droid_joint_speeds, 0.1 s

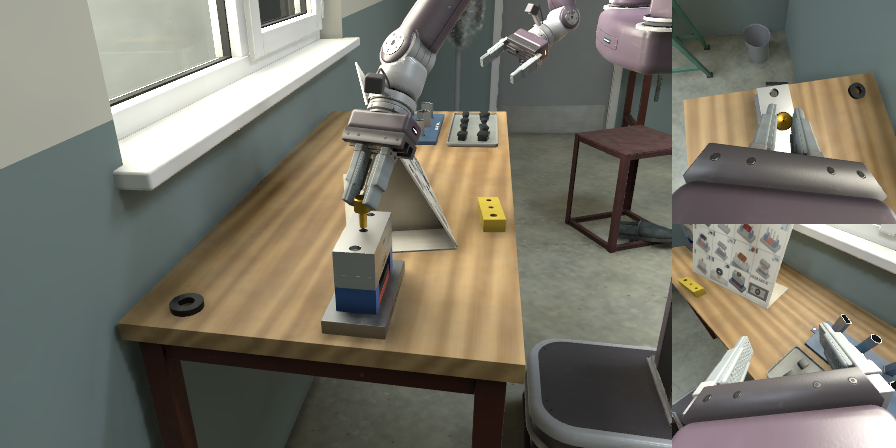R joints 51 34 46 115 -84 -65 144, 349 -223 201, 68 59 -44, 73 -62 30, 94. L joints 33 62 12 66 -77 24 -73, 526 600 169, 21 61 -77, 95 -32 0, 23. Torso joints 843. Base. Camera 350 1331 471, 26 -87 -41, -96 -26 -6

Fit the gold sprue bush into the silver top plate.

[0.00, 0.00, 0.00, 0.00, 0.00, 0.00, 0.00, 0.00, 0.00, 0.06, 0.00, -0.05, -0.01, 0.00, 0.01, 1.00, 0.000, 0.000, 0.000, 0.00]
